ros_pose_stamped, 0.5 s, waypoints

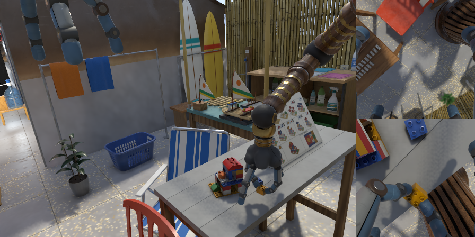R 370 -119 69, 0 0 -100, -100 4 0, 25, tips 0 -22 178, 120 0 175, 1 22 178, -120 0 174. L 368 479 633, 0 0 -100, 0 -100 0, 195, tips 0 110 179, 110 0 179, 0 -110 179, -110 0 179. Base. Camera -65 572 642, 75 -57 -33, -63 -77 -10
right_pose: {position: {x: 0.3705, y: -0.1192, z: 0.0688}, orientation: {x: -0.692, y: 0.722, z: 0.000, w: 0.000}}
right_gripper: {position: 0.0248}
right_thumb: {thumb_x: 0.0000, thumb_y: -0.0223, thumb_z: 0.1783}
right_index: {index_x: 0.1198, index_y: -0.0001, index_z: 0.1754}
right_middle: {middle_x: 0.0008, middle_y: 0.0221, middle_z: 0.1784}
right_ring: {ring_x: -0.1199, ring_y: -0.0003, ring_z: 0.1744}
left_pose: {position: {x: 0.3681, y: 0.4786, z: 0.6333}, orientation: {x: 1.000, y: -0.001, z: 0.001, w: 0.001}}
left_gripper: {position: 0.1954}
left_thumb: {thumb_x: 0.0000, thumb_y: 0.1098, thumb_z: 0.1788}
left_index: {index_x: 0.1099, index_y: 0.0000, index_z: 0.1788}
left_middle: {middle_x: 0.0000, middle_y: -0.1099, middle_z: 0.1788}
left_ring: {ring_x: -0.1098, ring_y: 0.0000, ring_z: 0.1788}
base: {forward: 0.0000, left: 0.0000, turn_left: 0.000}

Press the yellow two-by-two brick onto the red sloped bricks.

right_pose: {position: {x: 0.4350, y: -0.1205, z: 0.1654}, orientation: {x: -0.586, y: 0.810, z: -0.001, w: 0.000}}
right_gripper: {position: 0.0101}
right_thumb: {thumb_x: 0.0000, thumb_y: 0.0011, thumb_z: 0.1636}
right_index: {index_x: 0.1158, index_y: -0.0001, index_z: 0.1774}
right_middle: {middle_x: 0.0009, middle_y: -0.0111, middle_z: 0.1572}
right_ring: {ring_x: -0.1160, ring_y: -0.0003, ring_z: 0.1774}
left_pose: {position: {x: 0.3676, y: 0.4782, z: 0.6336}, orientation: {x: 1.000, y: -0.001, z: 0.001, w: 0.000}}
base: {forward: 0.0002, left: 0.0000, turn_left: 0.000}
